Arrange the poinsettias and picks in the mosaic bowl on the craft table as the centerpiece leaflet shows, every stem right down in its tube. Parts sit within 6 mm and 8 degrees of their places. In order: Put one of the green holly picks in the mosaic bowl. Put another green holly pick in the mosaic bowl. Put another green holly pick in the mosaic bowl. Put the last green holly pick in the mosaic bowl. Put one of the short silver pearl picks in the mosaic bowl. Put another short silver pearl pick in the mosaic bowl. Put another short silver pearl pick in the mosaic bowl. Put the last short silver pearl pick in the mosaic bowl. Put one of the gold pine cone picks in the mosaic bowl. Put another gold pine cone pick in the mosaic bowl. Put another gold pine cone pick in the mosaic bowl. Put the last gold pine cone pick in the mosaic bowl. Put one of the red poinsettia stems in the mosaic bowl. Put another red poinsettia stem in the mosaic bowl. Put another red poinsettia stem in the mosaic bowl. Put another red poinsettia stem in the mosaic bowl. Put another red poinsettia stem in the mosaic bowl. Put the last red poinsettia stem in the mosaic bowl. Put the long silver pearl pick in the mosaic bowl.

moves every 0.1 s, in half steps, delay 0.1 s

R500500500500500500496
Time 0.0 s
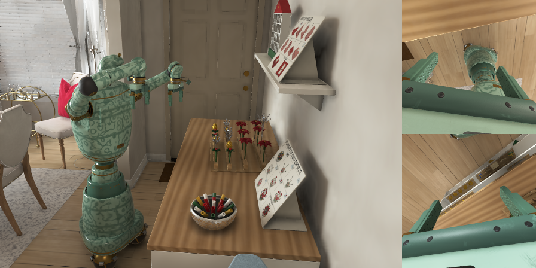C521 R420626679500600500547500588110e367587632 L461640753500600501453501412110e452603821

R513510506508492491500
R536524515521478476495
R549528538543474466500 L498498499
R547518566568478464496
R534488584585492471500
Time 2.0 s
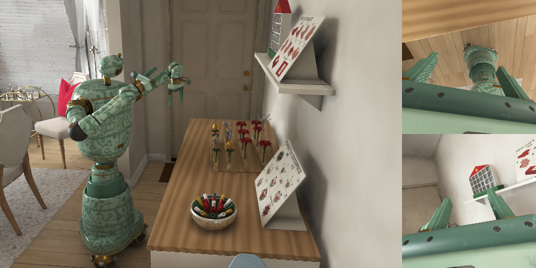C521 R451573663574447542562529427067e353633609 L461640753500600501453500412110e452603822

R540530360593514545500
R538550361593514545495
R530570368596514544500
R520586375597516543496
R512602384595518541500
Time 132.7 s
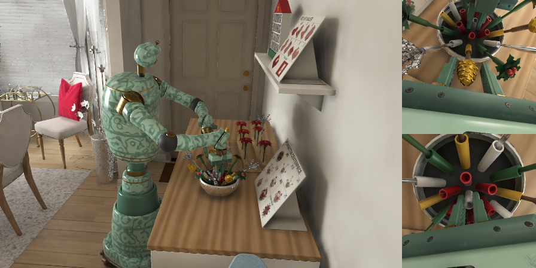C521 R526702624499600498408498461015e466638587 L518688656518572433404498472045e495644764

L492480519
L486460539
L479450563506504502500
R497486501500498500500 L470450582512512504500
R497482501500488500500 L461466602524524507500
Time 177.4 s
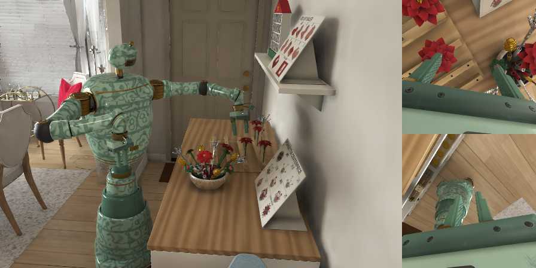C521 R413667581499600500439499421025e344619561 L561665690516595474430492429098e505615759

L521510551510500492503
L510504524506500495500
hold
hold
hold
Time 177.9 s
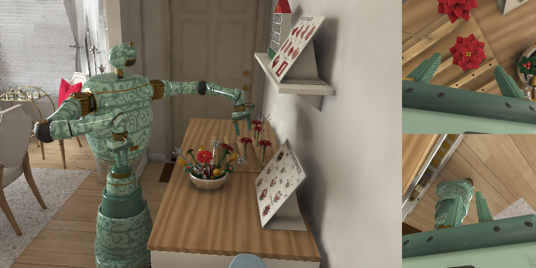C521 R413667581499600500439499421025e344619561 L565667699521596480429501429101e503615762

hold
L507514493499500502500
L517532485
L519550484501500503500e514508469
L514558487501502503500
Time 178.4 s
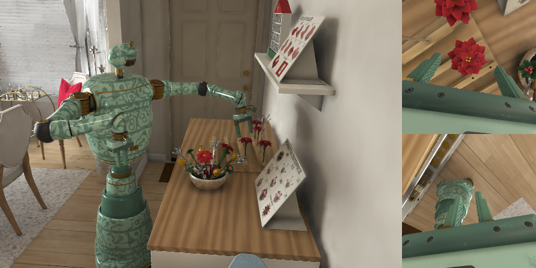C521 R413667581499600500439499421025e344619561 L568673697519596480429499430101e505616757

L506552495
L500540500
L498522499
hold
hold
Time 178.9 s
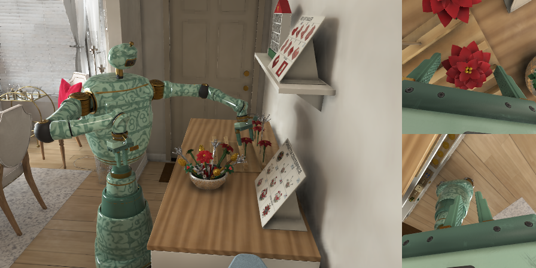C521 R413667581499600500439499421025e344619561 L569682696518596480429499430101e506619755

L499498502500500500481
hold
hold
L500498500500500500495
hold
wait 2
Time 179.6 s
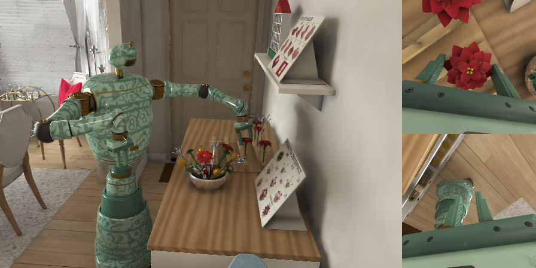C521 R413667581499600500439499421025e344619561 L569682696518596480429499430084e506619755

hold
hold
hold
L501500503
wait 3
L501478503
L501456503
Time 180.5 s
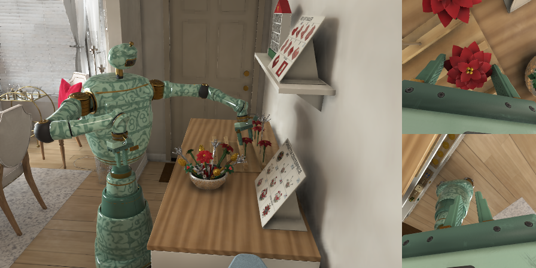C521 R413667581499600500439499421025e344619561 L569681696518596479429498430084e506619755

L499444502500500500500
L497442501
L498428499
L496418499501504498500
L479424495505524493500
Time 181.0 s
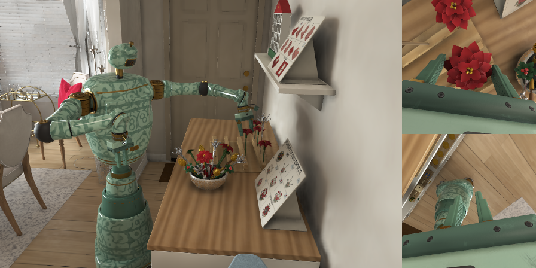C521 R413667581499600500439499421025e344619561 L569663696519596479428499431084e506614757

L464436489508544488500
L454456485510558485500
L450474485511562484500
L448480484512564482500
L450480485512564482500
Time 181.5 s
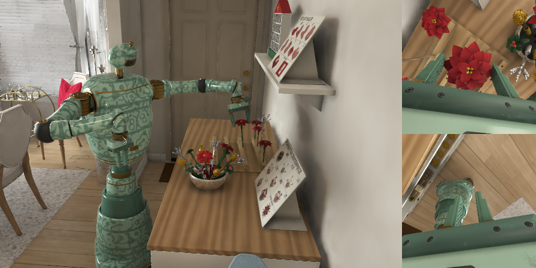C521 R413667581499600500439499421025e344619561 L557652693522595478405516474084e503612762

L450480485514564480500
L450482485515562481500
L449482482515562481500
L450480480515562481500
L452480482516560480500
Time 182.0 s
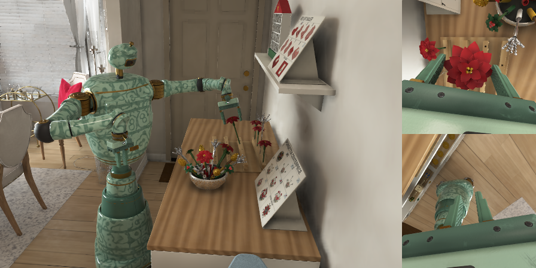C521 R413667581499600500439499421025e344619561 L544647689526594476411533533084e501611766

L453478480516560480500e500492500
L453478477516560480500e501488498
L453478477518560478500
L454478475519558479500
L455478474520558478500
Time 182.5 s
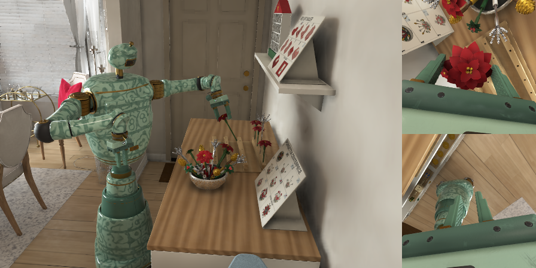C521 R413667581499600500439499421025e344619561 L532642683531592476451538578084e502609765

L456478472520558478500
L454478471521558476500
L456476469523556477500
L459474464524556475500
L461474461525556474500
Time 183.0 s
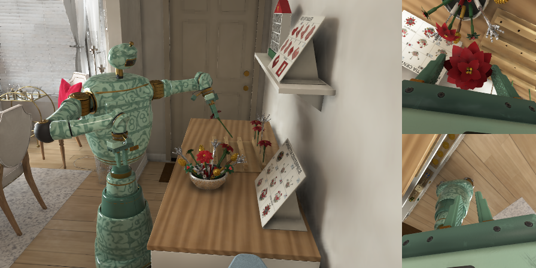C521 R413667581499600500439499421025e344619561 L521636675539589476506524597084e505607757

L461476458526556472500
L461474458528554473500
L461476458530552474500
L463480462531552476500
L462490467532552478500
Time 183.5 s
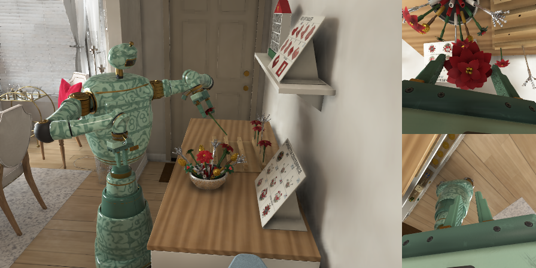C521 R413667581499600500439499421025e344619561 L511630665548585477555492583084e509602742

L462506474536552483500
L461522483538550490500
L458538493539550496500
L458554500542550500500
L458564508543550505500
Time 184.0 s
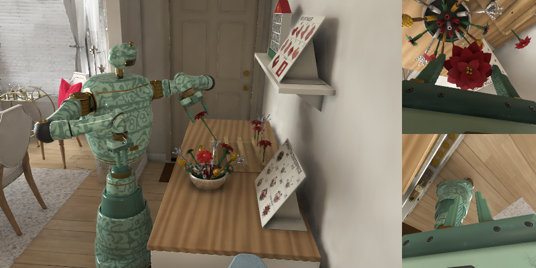C521 R413667581499600500439499421025e344619561 L500637661546587485583463541084e511602730

L462568510542550510500
L462572510541550511500
L468572507536546511500
L483564500522530508500
L499552494509514504500
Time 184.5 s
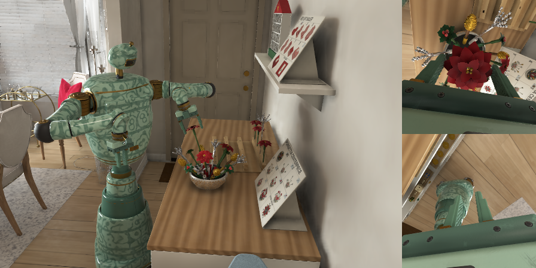C521 R413667581499600500439499421025e344619561 L492655662536593498593464492084e511612723

L505530493
hold
hold
L499498502
hold
L503502502
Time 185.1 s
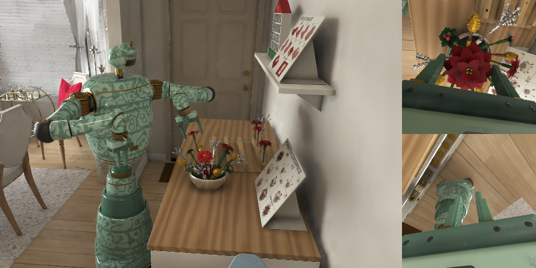C521 R413667581499600500439499421025e344619561 L493659661535594498593465490084e511616723

L505506503
L505508503
L506508502498500499500
L506508499
L503510499
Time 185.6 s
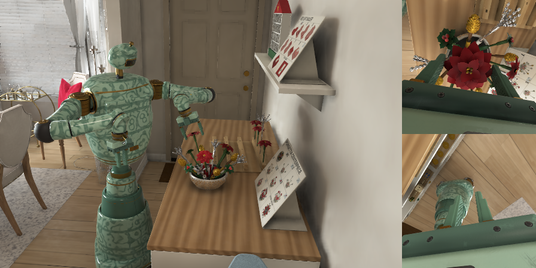C521 R413667581499600500439499421025e344619561 L494661662535593498593465490084e511618724

L502510497
L502510497
L502510497
L504510498
L504510498
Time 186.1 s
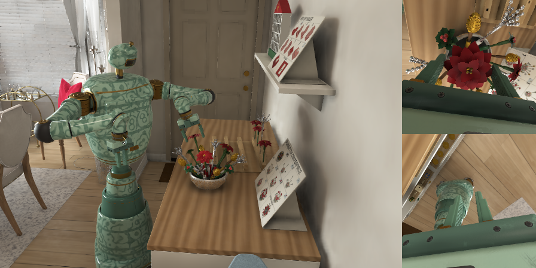C521 R413667581499600500439499421025e344619561 L495664661535593498593464490084e511621724

L502510497
L502510497
L502508497
L504510498
L504510498
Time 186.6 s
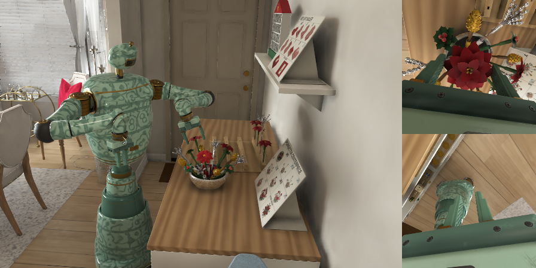C521 R413667581499600500439499421025e344619561 L496667660536593498593464490084e510623724

L504510498
L502510497
L502510497e497518501
L502510497
L504508498
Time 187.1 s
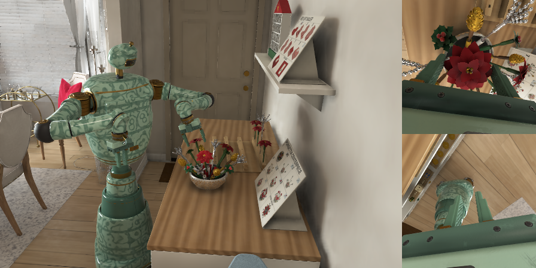C521 R413667581499600500439499421025e344619561 L497670659535593498593465490084e510627724

L504510498
L504510498
L502510497
L502510497
L500500500
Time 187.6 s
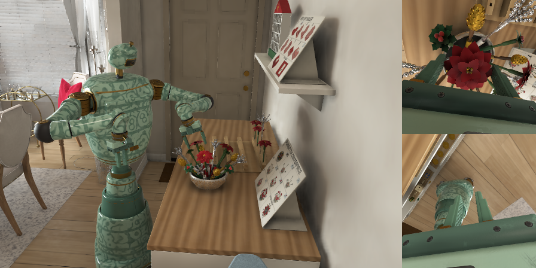C521 R413667581499600500439499421025e344619561 L498672658536593498593464490084e509629724

hold
hold
hold
hold
hold
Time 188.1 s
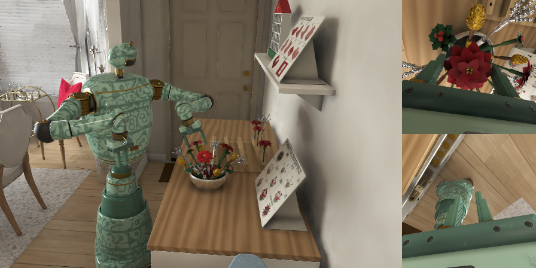C521 R413667581499600500439499421025e344619561 L498672658536593498593464490084e509629724

L500500500500500500510
L500500500500500500507
hold
hold
L499498502
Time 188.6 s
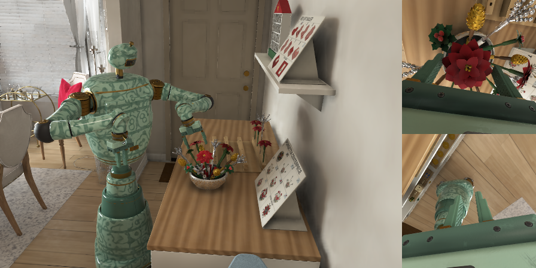C521 R413667581499600500439499421025e344619561 L498672658535594498593465490091e509629724

hold
L499496502
L493480507
L485456514
L479434524496492502500
L475426529493482503500
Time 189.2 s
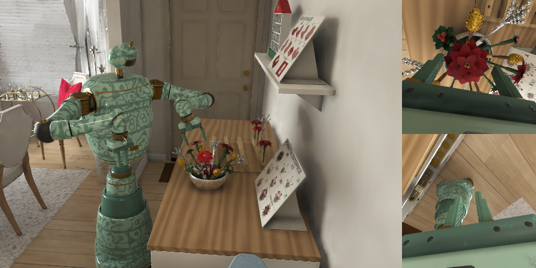C521 R413667581499600500439499421025e344619561 L495664661535594497593465492091e511621725

L481444528489464505500
L491472523484446509503
L498488520483438510500
L500492522483438510500
L498492520483438508500
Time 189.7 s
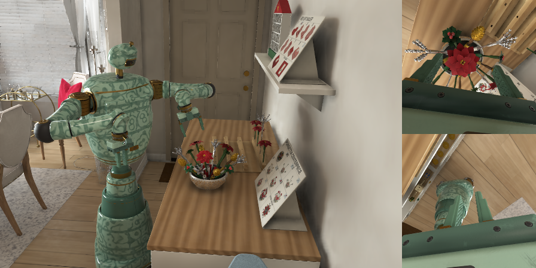C521 R413667581499600500439499421025e344619561 L493656667529596499588473539094e511610730

L498492518483436508500
L498492518485436507500
L499492519487436508503
L499492519485438507500
L499492519485438507500
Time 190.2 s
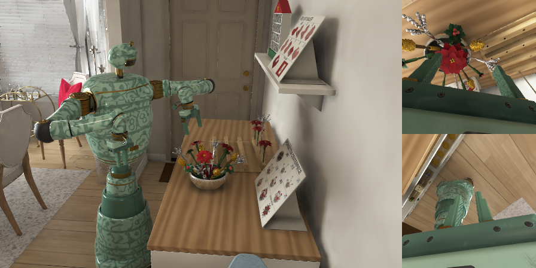C521 R413667581499600500439499421025e344619561 L493654672523597501552487584097e511605737

L499494519488436506500
L500494517488436506500
L500492517488436506500
L500492517489436505500
L500494517491436506500
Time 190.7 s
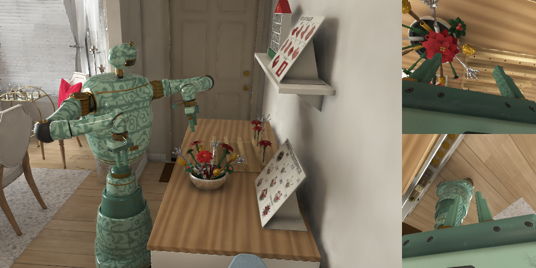C521 R413667581499600500439499421025e344619561 L493653677517599502496499600097e509602743

L499494516491436506500
L499494516492436504500
L500494517492436504503
L501494516492436504500
L501494516492436504500
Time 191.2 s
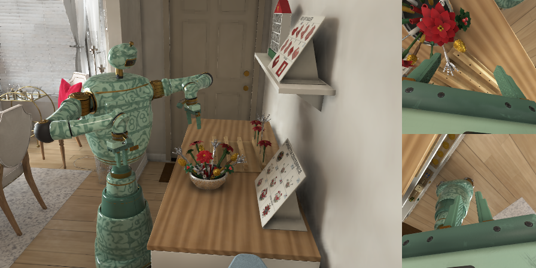C521 R413667581499600500439499421025e344619561 L493651681512599502441505580100e507599749

L500496514492436504500
L500496514494436505500
L501496516494434505500
L501494516495434504500
L501496516495436504500
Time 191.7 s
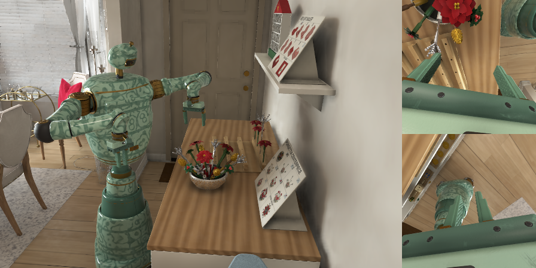C521 R413667581499600500439499421025e344619561 L493650685507600501405506532100e505598754

L501496513497436505500
L501496513497436505500
L501496513497436505500
L501496516497436505500
L501496513497438505500
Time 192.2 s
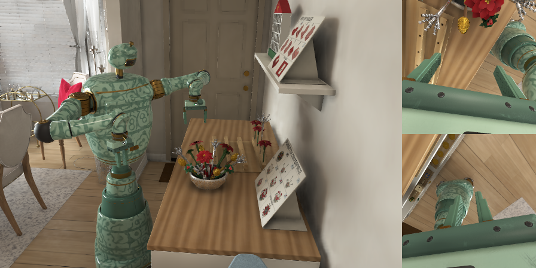C521 R413667581499600500439499421025e344619561 L493650688502600500404502474100e503598759

L500496510498450503500
L500498507501464503500
L501498506501480503500
hold
hold
